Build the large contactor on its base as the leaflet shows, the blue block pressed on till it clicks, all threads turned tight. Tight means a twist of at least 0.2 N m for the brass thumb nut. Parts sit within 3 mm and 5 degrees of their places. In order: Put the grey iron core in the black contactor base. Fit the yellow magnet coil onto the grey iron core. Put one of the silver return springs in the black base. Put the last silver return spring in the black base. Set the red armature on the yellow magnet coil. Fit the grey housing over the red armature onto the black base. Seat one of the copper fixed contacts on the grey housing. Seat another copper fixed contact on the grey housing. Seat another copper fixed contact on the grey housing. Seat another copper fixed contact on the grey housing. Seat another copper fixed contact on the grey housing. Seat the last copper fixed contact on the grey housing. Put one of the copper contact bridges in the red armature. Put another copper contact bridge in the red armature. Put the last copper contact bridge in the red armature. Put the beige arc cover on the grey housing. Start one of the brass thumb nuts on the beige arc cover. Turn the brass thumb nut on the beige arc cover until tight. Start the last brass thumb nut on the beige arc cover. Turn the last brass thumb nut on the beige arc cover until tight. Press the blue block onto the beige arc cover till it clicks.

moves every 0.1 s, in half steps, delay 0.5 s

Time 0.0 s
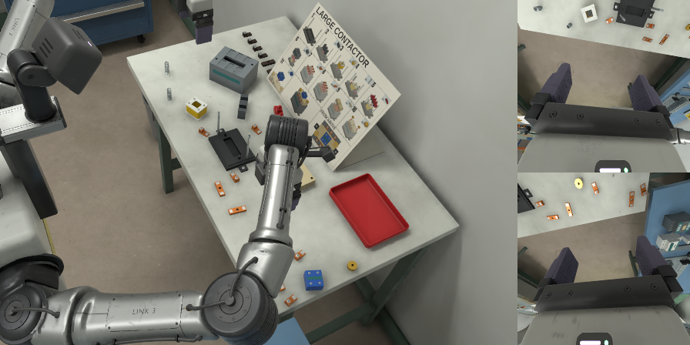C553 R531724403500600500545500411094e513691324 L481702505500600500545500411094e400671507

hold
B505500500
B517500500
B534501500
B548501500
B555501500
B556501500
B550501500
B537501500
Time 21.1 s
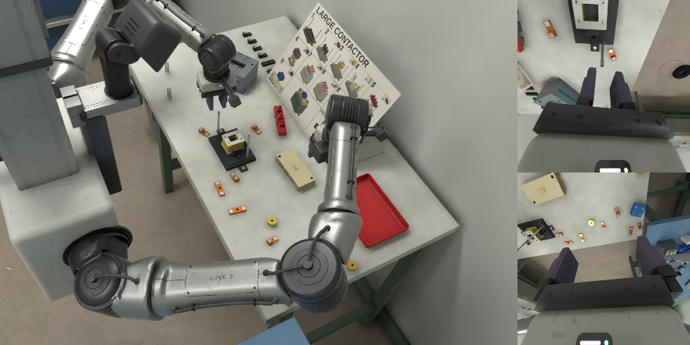C553 R560724418500600500545500411094e542691340 L490762503501600500404501470026e419700540

L423550563500522500500
L438540552500518500500
L457528537503514501500
L476518524503508501500
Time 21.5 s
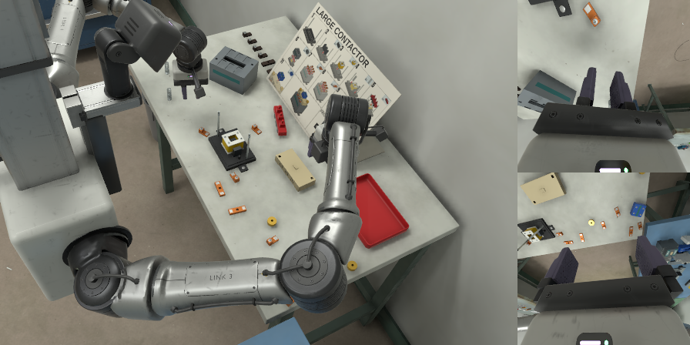C553 R560724418500600500545500411094e542691340 L472772518500600500401500490026e395710544

L486510513500504500500
L493504505500502500500
hold
hold
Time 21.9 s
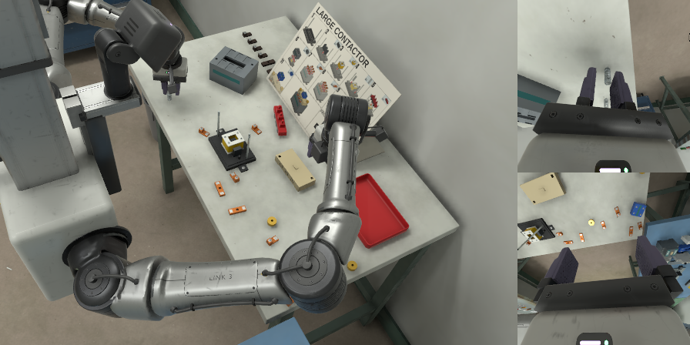C553 R560724418500600500545500411094e542691340 L458781529500600500400500504026e379720542

hold
L503514501
L503528501
L503530501
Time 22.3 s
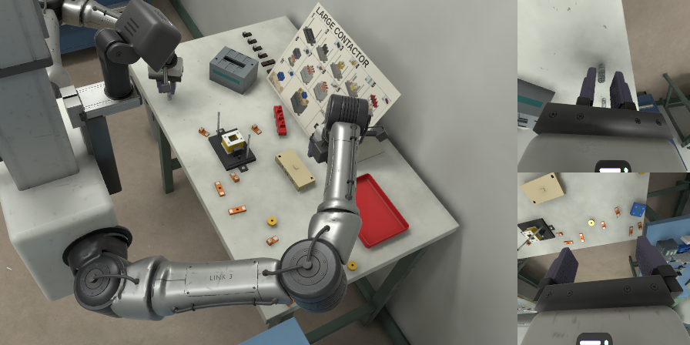C553 R560724418500600500545500411094e542691340 L457782531500600500400500505026e377721541

L500520500
L500510500
hold
hold
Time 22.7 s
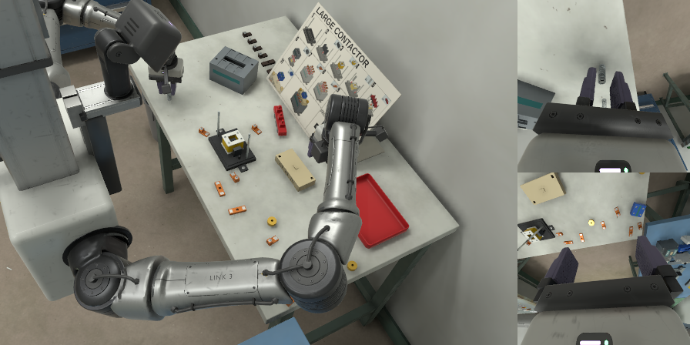C553 R560724418500600500545500411094e542691340 L457785531500600500400500505026e378721542

L500500500500500500481
hold
hold
hold
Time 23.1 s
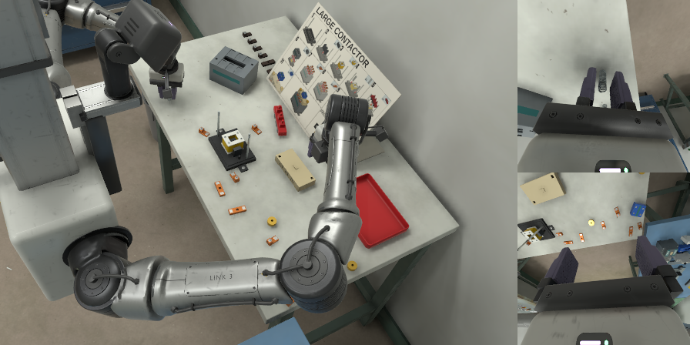C553 R560724418500600500545500411094e542691340 L457788531500600500400500505026e379722542

hold
hold
hold
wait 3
L503482497500502500500
